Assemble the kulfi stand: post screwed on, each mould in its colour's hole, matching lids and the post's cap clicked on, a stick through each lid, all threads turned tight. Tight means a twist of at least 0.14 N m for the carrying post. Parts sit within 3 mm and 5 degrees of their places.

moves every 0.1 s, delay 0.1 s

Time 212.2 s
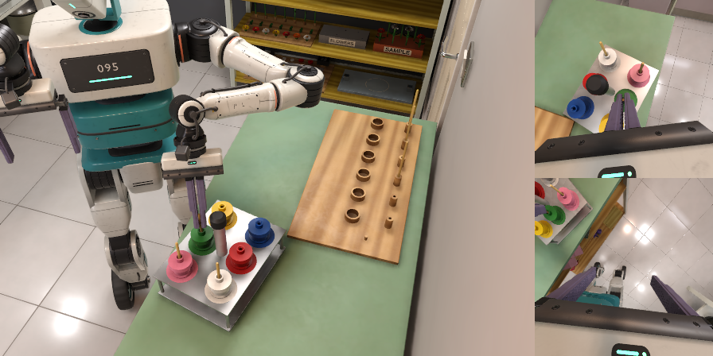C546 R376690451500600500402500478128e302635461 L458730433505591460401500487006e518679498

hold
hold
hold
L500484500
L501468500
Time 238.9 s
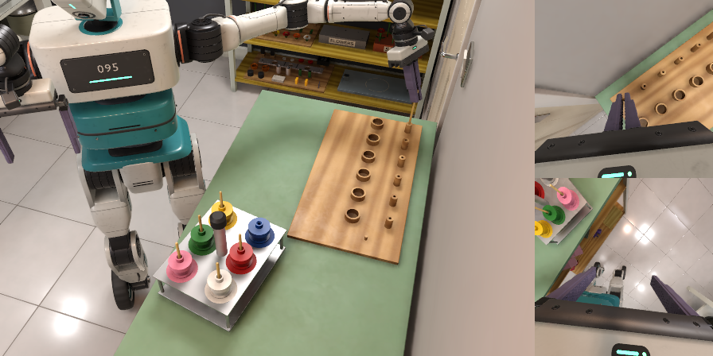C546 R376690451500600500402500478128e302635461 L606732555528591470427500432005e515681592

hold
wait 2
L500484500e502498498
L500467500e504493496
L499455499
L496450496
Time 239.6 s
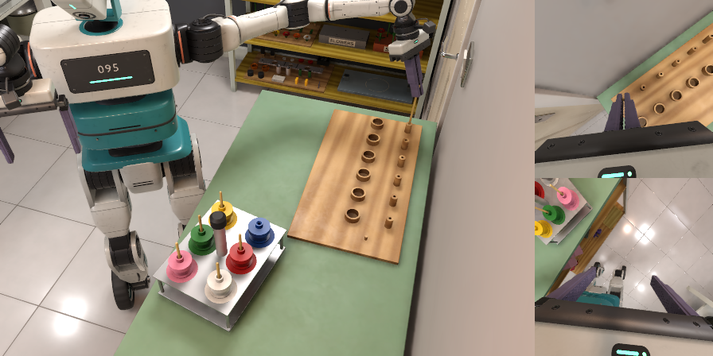C546 R376690451500600500402500478128e302635461 L606720555528591470427500432005e517678591

L490451489
L483456483
L475465474
L468475468
L464486465
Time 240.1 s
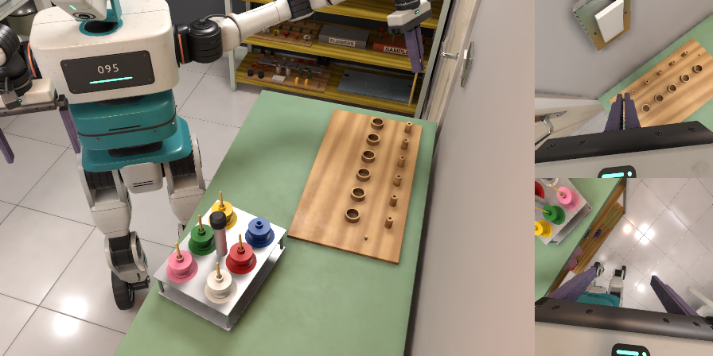C546 R376690451500600500402500478128e302635461 L596698543529591471427501431005e517673591

L462495463
L462500462
L462501462
L461502462e503504497
L461502462e506503493
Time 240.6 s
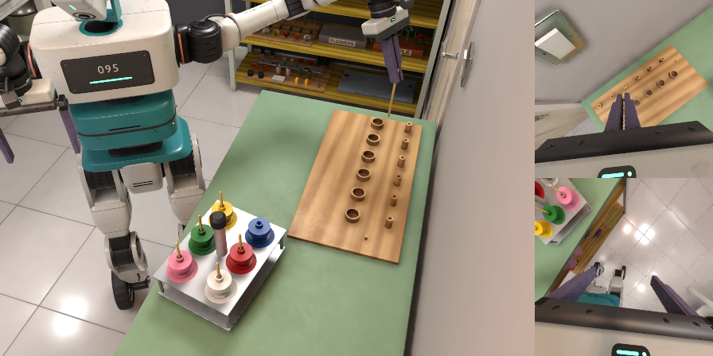C546 R376690451500600500402500478128e302635461 L577697525529591471427501431005e515674593

L462502461e507501491
L462502461
L462502462500501501500
L462502462
L462501462
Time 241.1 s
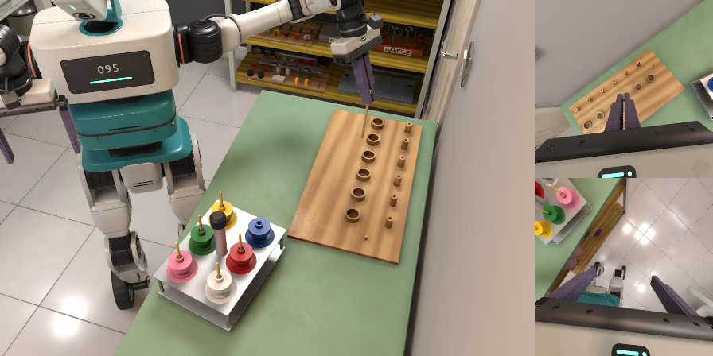C546 R376690451500600500402500478128e302635461 L557698504528591471427501432005e521673585

L462501462
L462501462
L463502463
L463502463
L462501462
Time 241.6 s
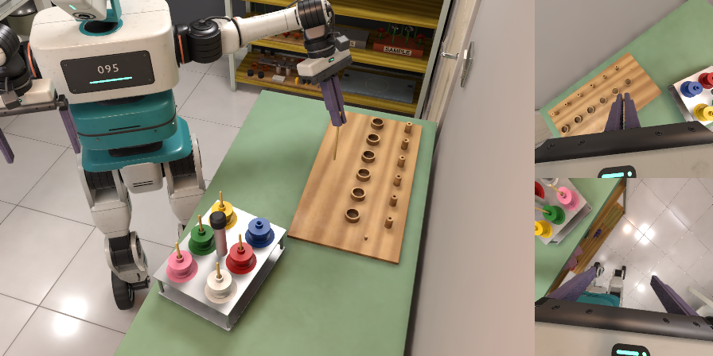C546 R376690451500600500402500478128e302635461 L536699483528591471427501432005e530672566

L462501462499501500500
L462501462e505501446
L462501462e501499444
L462501462e497499443
L462502462e493496447
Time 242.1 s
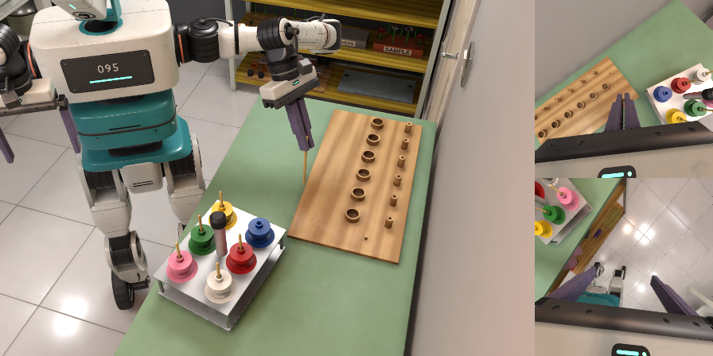C546 R376690451500600500402500478128e302635461 L513699460528591470426500432005e532673535

L463501463e489487452
L463501463e486480457
L464501465e484477462
L472501472e486481472
L482500482e490490482
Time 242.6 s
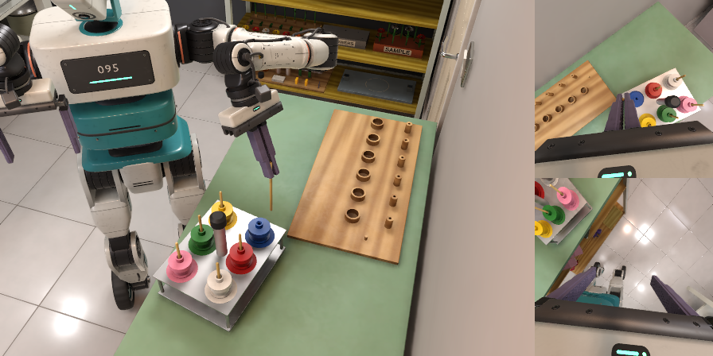C546 R376690451500600500402500478128e302635461 L496700442528591470427501432005e525663512

L491500491e495495492
Le499499498
hold
hold
hold
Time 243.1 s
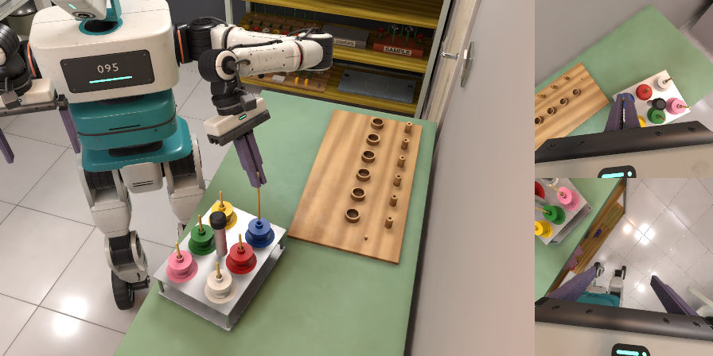C546 R376690451500600500402500478128e302635461 L492700438528591470426500432005e524662510

L500506501
L500512502
L500515501
L500517500
L500528500
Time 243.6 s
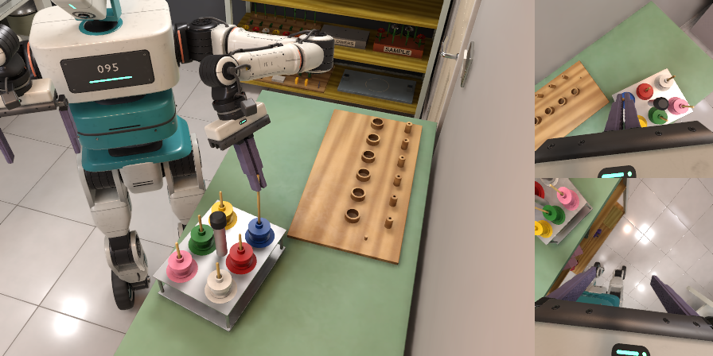C546 R376690451500600500402500478128e302635461 L492706439528591470426500432005e525665510

L500540500
L500546500
L500545500
L500533500e503509505
L500520500500501500515
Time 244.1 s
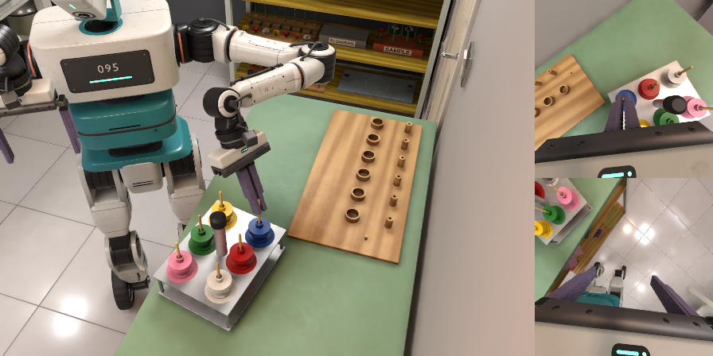C546 R376690451500600500402500478128e302635461 L492728439528591470426500432005e526673512

L500508500
hold
hold
hold
L500500500
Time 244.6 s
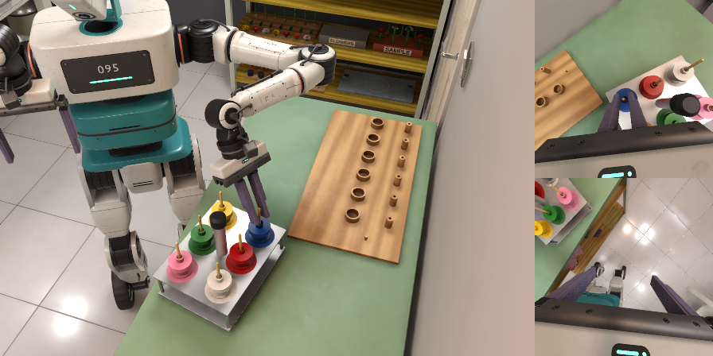C546 R376690451500600500402500478128e302635461 L492730439528591470426500433020e526674513

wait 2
L498488502
L496475505500500500540
L488469514500500500540
L480470524500500500540
L476475530500499500540
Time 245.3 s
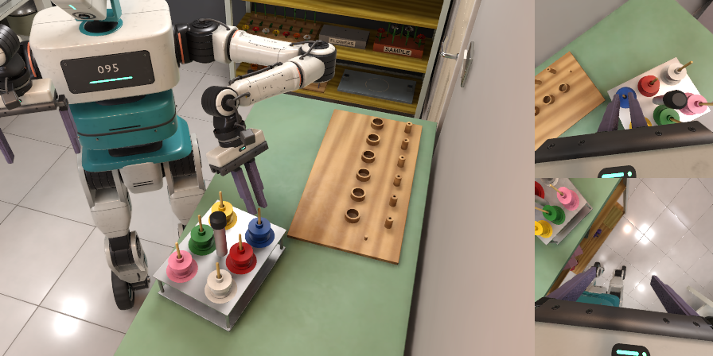C546 R376690451500600500402500478128e302635461 L489720443527591469426500433039e526669512

L474479533501499500540e497484496
L473481534501500500540e495475497
L472483534501500500540e493467498
L473484534501500500540e491463500
L474484532501500500530e489464499
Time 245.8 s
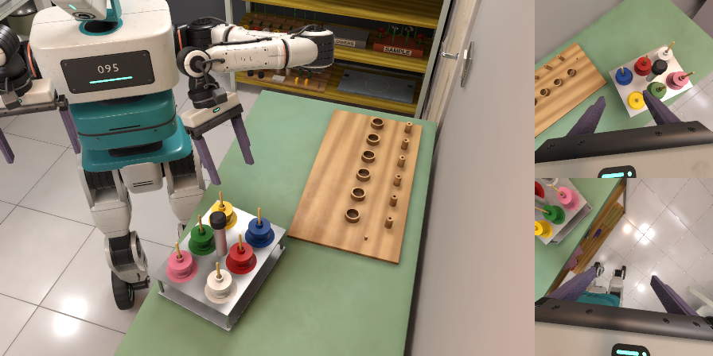C546 R376690451500600500402500478128e302635461 L474709461528591469426500433100e523655511

L480488525e490470501
L487493517
L494497508
hold
L500500500
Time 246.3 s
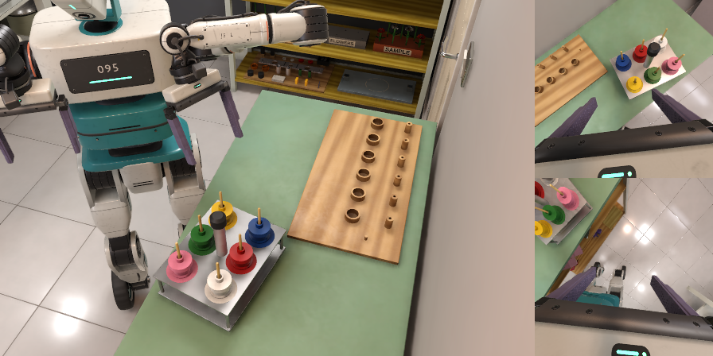C546 R376690451500600500402500478128e302635461 L466704471528591470426501433128e520646511

hold
hold
hold
hold
hold
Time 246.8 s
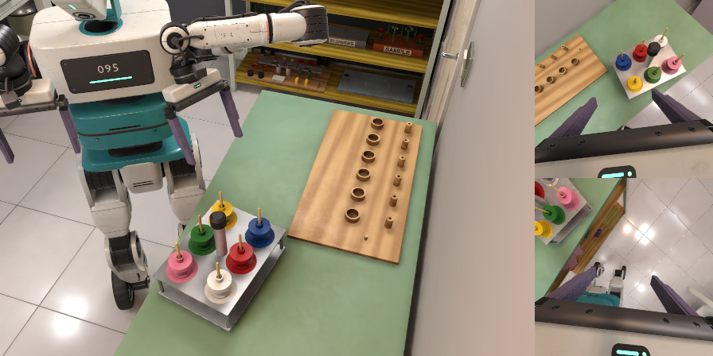C546 R376690451500600500402500478128e302635461 L466704471528591470426501433128e520646511

hold
hold
hold
hold
hold
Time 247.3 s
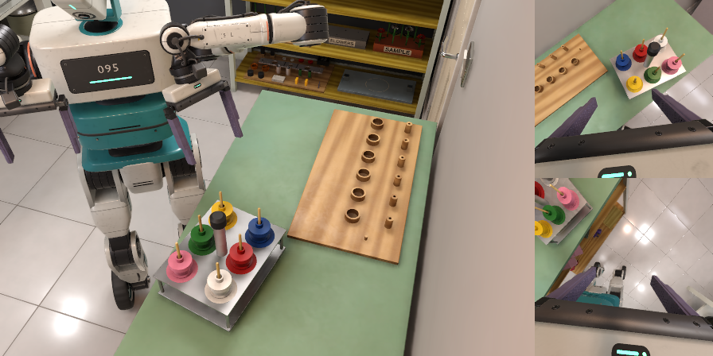C546 R376690451500600500402500478128e302635461 L466704471528591470426501433128e520647511

done
